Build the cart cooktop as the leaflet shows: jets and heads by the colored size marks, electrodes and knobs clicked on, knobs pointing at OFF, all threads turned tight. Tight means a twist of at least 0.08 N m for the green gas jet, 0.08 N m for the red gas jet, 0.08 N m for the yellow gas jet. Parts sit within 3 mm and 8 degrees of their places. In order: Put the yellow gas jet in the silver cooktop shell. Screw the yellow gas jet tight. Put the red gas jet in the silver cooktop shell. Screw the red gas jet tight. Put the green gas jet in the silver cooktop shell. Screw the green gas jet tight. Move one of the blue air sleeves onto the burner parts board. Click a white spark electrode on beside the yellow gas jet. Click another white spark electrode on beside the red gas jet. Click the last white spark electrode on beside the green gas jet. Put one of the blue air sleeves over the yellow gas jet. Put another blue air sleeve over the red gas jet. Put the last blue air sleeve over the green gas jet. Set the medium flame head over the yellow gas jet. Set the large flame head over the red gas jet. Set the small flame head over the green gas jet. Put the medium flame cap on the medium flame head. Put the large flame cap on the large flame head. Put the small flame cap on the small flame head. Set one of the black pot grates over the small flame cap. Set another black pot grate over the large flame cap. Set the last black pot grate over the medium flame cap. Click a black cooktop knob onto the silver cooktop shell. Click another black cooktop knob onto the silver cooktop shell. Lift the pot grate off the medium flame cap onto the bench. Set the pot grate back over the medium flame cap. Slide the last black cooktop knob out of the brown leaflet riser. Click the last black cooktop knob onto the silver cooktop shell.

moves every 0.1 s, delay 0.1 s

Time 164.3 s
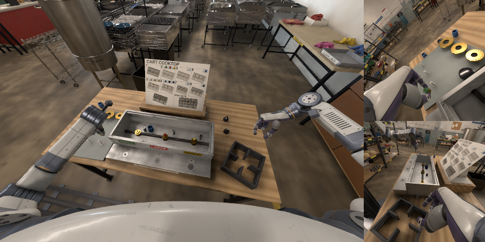C552 R598628328476587456412500547018t515524624i515570625m506543574r490540566l479539559e632578260 L389642342500600501596501473004t515467624i517442625m506456564r490459557l478459552e381605260 E500552

L544498524500519500500
L544504524500518499500
L541509523500517499500
L537520521501512500500
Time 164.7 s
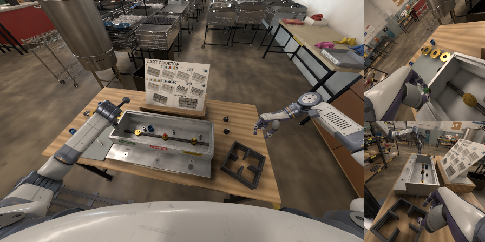C552 R598628328477587456412500547018t515524624i515570625m506543574r490540566l479539559e632578260 L409639352500600500585500447004t516467624i517442625m506455562r490458556l478459551e387608269 E500552

L534531519501508500500e521511513
L530537516501505500500e521511511
L524535514500503500500
L516530508500503499500
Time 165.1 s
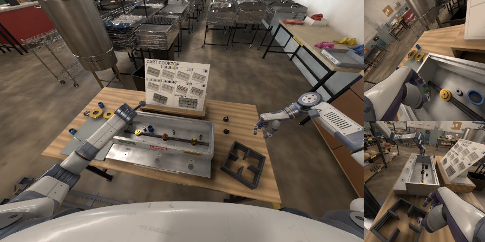C552 R598628328477587456412500547018t515524624i515570625m506543574r490540566l479539559e632578260 L423650360500600500577500436004t516467624i517442625m506455562r490458556l478459551e396612275 E500552

L507522503
L501513500
hold
L500500500
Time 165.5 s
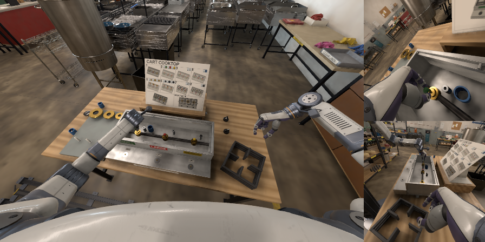C552 R598628328476587456412500547018t515524624i515570625m506543574r490540566l479539559e632578260 L427660362500600500575500434004t516467624i517442625m506455562r490458556l478459551e401615275 E500552

hold
hold
L499501500
L498502500500501501500
L498504500
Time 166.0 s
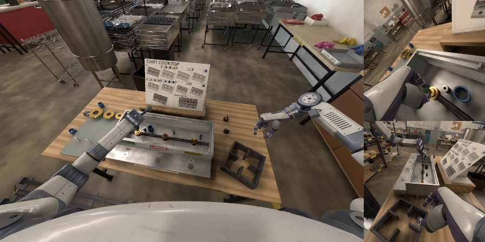C552 R598628328476587456412500547018t515524624i515570625m506543574r490540566l479539559e632578260 L427661362500600500575500434004t516467624i517442625m506455562r490458556l478459551e401615275 E500552

L499505500
L500506500
L500506500
L500506500
